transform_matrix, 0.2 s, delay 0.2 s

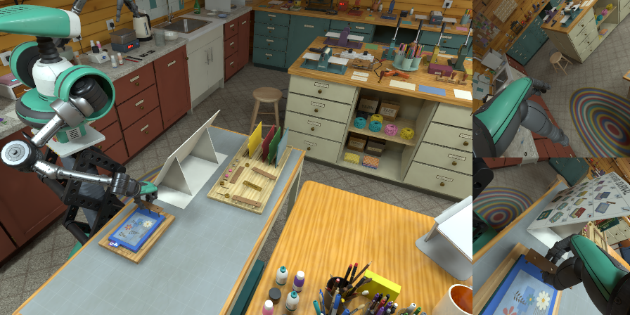R 16 -447 86, 0 -1 -100, 96 29 0, 21, tips 14 27 124, 24 64 126, 6 63 125, -10 43 56, -22 41 51. L 507 226 584, 0 0 -100, -100 0 0, 96, tips 15 12 123, 21 -106 124, 4 -106 125, -13 -107 122, -28 -104 102. Base. Camera -406 -1259 977, 61 50 -61, 65 -76 1
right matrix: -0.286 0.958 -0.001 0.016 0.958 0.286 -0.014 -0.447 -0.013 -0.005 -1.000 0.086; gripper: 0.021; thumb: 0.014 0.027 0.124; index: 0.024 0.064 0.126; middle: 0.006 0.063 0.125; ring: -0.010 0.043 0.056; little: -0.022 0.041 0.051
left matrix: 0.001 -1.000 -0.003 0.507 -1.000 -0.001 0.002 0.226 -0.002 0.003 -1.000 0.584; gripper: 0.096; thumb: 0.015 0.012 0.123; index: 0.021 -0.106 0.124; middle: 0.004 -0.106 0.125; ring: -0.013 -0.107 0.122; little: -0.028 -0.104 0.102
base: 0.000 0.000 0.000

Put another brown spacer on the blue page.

right matrix: -0.290 0.957 -0.002 0.016 0.957 0.290 -0.014 -0.447 -0.013 -0.006 -1.000 0.084; gripper: 0.006; thumb: 0.015 0.039 0.121; index: 0.023 0.058 0.124; middle: 0.006 0.057 0.122; little: -0.021 0.041 0.051
left matrix: 0.001 -1.000 -0.003 0.508 -1.000 -0.001 0.002 0.226 -0.002 0.003 -1.000 0.584
